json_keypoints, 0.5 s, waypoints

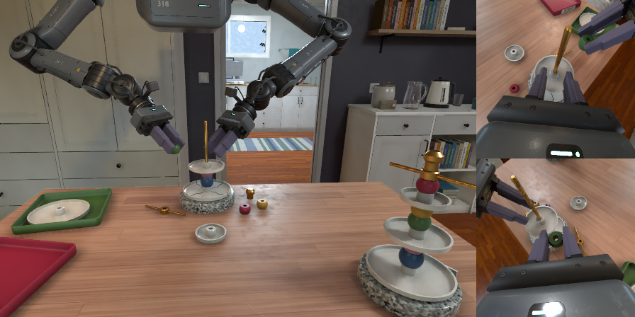R 415 -60 989, 51 57 -64, 74 -67 0, 29. L 421 44 975, 36 -67 -64, -88 -47 -1, 35. Base. Camera 1161 -49 1186, -93 20 -30, 21 98 1
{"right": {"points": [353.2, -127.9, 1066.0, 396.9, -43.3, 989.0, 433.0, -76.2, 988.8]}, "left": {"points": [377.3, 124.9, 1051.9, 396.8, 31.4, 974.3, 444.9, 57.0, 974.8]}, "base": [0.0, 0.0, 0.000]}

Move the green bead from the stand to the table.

{"right": {"points": [345.2, -158.4, 963.6, 395.3, -79.3, 886.8, 419.0, -101.0, 886.7]}, "left": {"points": [377.4, 125.3, 1051.9, 396.8, 31.7, 974.4, 445.0, 57.2, 974.8]}, "base": [-0.1, 0.1, 0.000]}
